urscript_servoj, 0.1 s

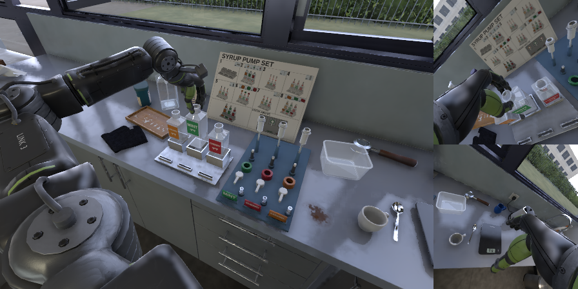R joints 98 23 -61 80 -120 100 -133, 585 -108 372, 0 0 -100, 100 0 0, 96, tips 15 -12 123, 21 106 124, 4 106 125, -13 107 122, -28 104 102. L joints 85 95 -76 99 75 -64 27, 432 562 214, 1 0 -100, -94 -35 -2, 20, tips 15 -29 124, 25 -64 126, 6 -63 124, -10 -43 56, -22 -42 51. Torso joints 451. Base. Head 48 41. Camera 80 66 578, 50 56 -66, 74 -67 0
servoj([1.7056, 0.3979, -1.0615, 1.3902, -2.0910, 1.7465, -2.3183]) # right
rq_move(0) # right
set_thumb([0.015, -0.012, 0.123]) # right
set_index([0.021, 0.106, 0.124]) # right
set_middle([0.004, 0.106, 0.125]) # right
set_ring([-0.013, 0.107, 0.122]) # right
set_little([-0.028, 0.104, 0.102]) # right
servoj([1.4849, 1.6566, -1.3310, 1.7230, 1.3169, -1.1186, 0.4687]) # left
rq_move(201) # left
set_thumb([0.015, -0.029, 0.124]) # left
set_index([0.025, -0.064, 0.126]) # left
set_middle([0.006, -0.063, 0.124]) # left
set_ring([-0.010, -0.043, 0.056]) # left
set_little([-0.022, -0.042, 0.051]) # left
set_torso([0.451])
set_base([0.000, 0.000, 0.0000])
set_head([0.8398, 0.7123])

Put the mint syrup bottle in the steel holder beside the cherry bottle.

servoj([1.4593, 1.6690, -1.3551, 1.7238, 1.3198, -1.0607, 0.4755]) # left
rq_move(242) # left
set_thumb([0.018, -0.052, 0.116]) # left
set_index([0.021, -0.049, 0.121]) # left
set_middle([0.006, -0.055, 0.121]) # left
set_ring([-0.011, -0.042, 0.057]) # left
set_little([-0.021, -0.041, 0.052]) # left
